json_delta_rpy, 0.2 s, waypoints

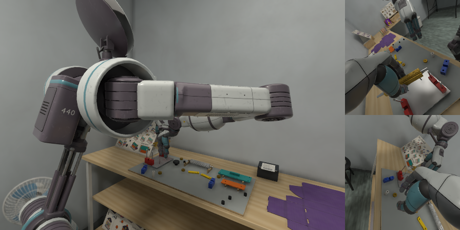R 461 40 177, 0 0 -100, 37 93 0, 29, tips 21 33 153, 30 83 155, 6 82 154. L 630 235 172, 1 0 -100, 1 100 0, 23, tips 22 -37 153, 30 -80 154, 6 -81 155. Camera -243 -659 550, 73 67 -14, 68 -73 4

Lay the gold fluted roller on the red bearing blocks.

{"right": {"position": {"x": -0.7, "y": -0.1, "z": -0.9}, "rotation": {"roll": -0.1, "pitch": 0.1, "yaw": 0.0}, "thumb": {"thumb_x": -0.1, "thumb_y": 0.2, "thumb_z": 0.0}, "index": {"index_x": 0.0, "index_y": 0.5, "index_z": 0.1}, "middle": {"middle_x": 0.0, "middle_y": -0.1, "middle_z": 0.0}}, "left": {"position": {"x": -13.9, "y": 29.6, "z": -21.7}, "rotation": {"roll": -0.1, "pitch": 0.3, "yaw": 9.4}, "grip": 0.07, "thumb": {"thumb_x": 3.0, "thumb_y": -27.9, "thumb_z": -9.9}, "index": {"index_x": -0.8, "index_y": 18.7, "index_z": -5.9}, "middle": {"middle_x": -0.1, "middle_y": 11.1, "middle_z": -4.1}}}
